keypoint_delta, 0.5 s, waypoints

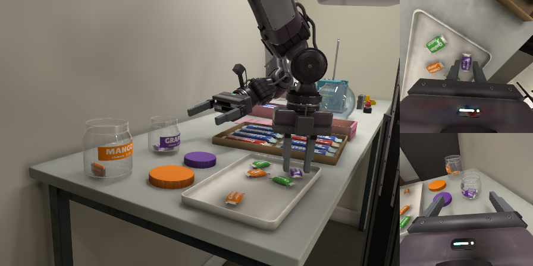R 20 180 901, -78 26 -58, -60 0 80, 110. L 211 239 692, 0 100 0, 99 0 -11, 31. Base. Camera 265, 1 24 97, 100 -3 0

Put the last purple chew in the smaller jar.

R500500500500500500500500500 L500507499500500501500500502 B500500500
